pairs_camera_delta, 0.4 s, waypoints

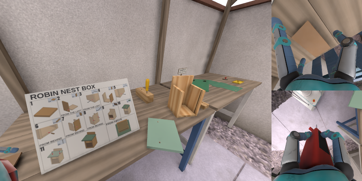R 300 88 46, -2 90 43, 70 -29 65, 34, tips 0 -25 122, 22 0 122, 0 23 122, -25 0 122. L -517 247 284, -1 91 41, 55 35 -76, 108, tips 0 61 124, 95 0 110, 0 -61 123, -91 0 113. Base. Head 35 25. Camera 1270, 0 -91 -42

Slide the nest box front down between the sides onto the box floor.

R: position x=+0 y=-1 z=+0 grip=-15 thumb thumb_x=+0 thumb_y=+39 thumb_z=-30 index index_x=-47 index_y=+0 index_z=-50 middle middle_x=+2 middle_y=-48 middle_z=-50 ring ring_x=+50 ring_y=+0 ring_z=-50 | L: position x=-16 y=-5 z=+14 rotation rx=+0.8 ry=+4.0 rz=+1.0 grip=-1 thumb thumb_x=+0 thumb_y=+0 thumb_z=+0 index index_x=+1 index_y=+0 index_z=-1 middle middle_x=+0 middle_y=+0 middle_z=+0 ring ring_x=-3 ring_y=+0 ring_z=-3 | base forward=+0 left=+0 turn_left=+0.0 | head pan=+0.0 tilt=+0.1
